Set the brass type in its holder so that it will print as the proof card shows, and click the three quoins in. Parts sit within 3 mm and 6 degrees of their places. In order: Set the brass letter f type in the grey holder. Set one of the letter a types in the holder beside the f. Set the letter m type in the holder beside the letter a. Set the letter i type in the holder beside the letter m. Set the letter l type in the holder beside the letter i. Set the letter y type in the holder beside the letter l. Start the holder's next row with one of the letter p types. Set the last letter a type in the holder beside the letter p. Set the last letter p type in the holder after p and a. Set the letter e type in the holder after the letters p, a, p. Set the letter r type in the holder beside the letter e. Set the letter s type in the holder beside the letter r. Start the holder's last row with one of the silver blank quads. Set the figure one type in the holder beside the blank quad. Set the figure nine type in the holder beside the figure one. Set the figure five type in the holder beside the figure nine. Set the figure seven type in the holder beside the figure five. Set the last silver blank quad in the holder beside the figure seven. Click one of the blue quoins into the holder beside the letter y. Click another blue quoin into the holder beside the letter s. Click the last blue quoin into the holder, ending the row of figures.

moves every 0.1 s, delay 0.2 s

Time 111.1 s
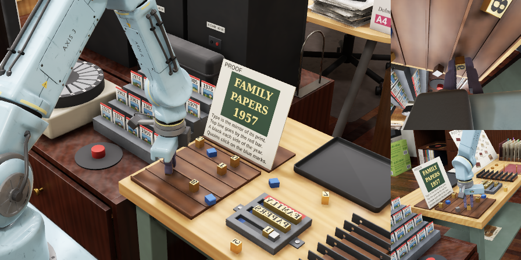C532 R485691516500600500476500403016e458566491

R500493500
R500485499500498500500
R502479497500495500500
R508479490500486500500
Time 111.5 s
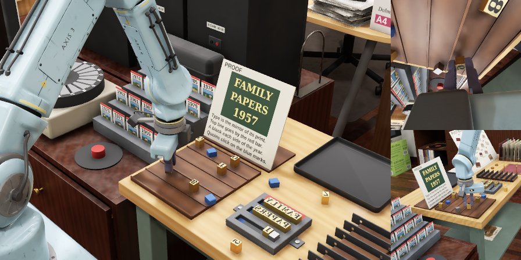C532 R485688516500600500477500403016e457563489

R514483483500476500500
R520490475500464500500
R524496470500456500500
R526500466499453500500
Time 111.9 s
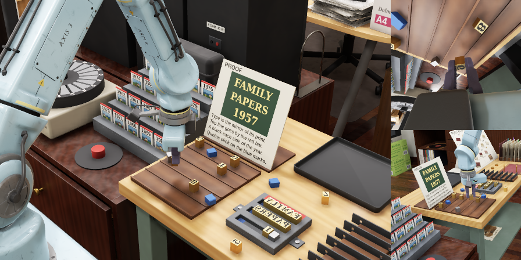C532 R490680509500600500512500401016e462557480

R527500465499452499500
R526500465500451499500
R527500464500451500500
R528500464500452500500
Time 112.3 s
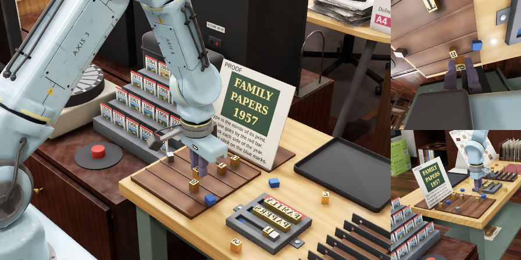C532 R502680494500600500575500434016e476556465

R528500464500452500500
R529502463500451499500
R529504463500452499500
R529505465499453500500
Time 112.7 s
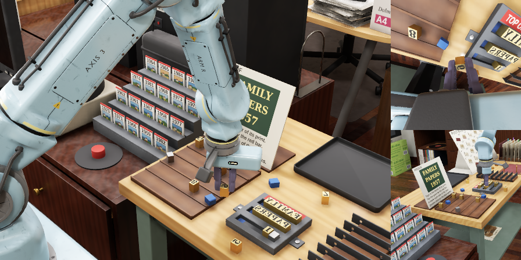C532 R515681478500600500600500502016e488558447

R529506467499455500500
R523507474500464500500
R515506482500476500500
R507503491500487500500
